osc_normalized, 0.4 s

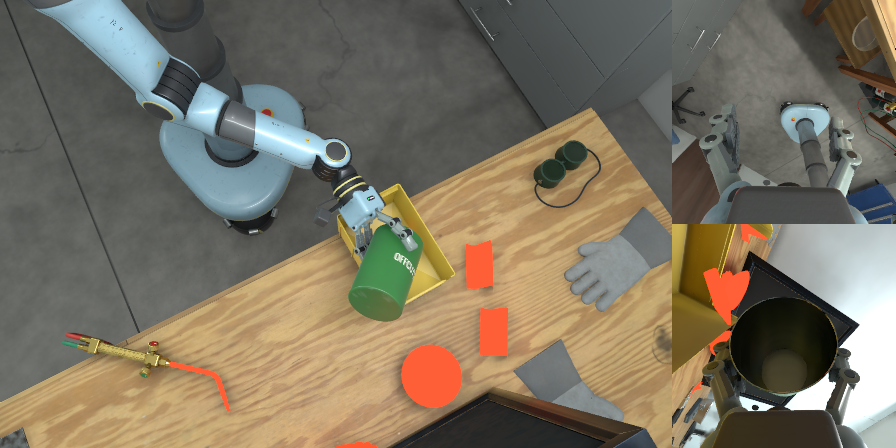R 610 -405 961, 75 -66 -5, 39 37 84, 94. L 614 241 1085, 0 0 -100, 0 -100 0, 104. Camera 562 -623 1885, -8 26 -96, 95 30 0

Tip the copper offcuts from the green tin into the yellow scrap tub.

[0.002, 0.006, 0.008, -0.239, 0.001, 0.115, -0.52, 0.000, 0.000, 0.000, 0.000, 0.000, 0.000, -1.00]
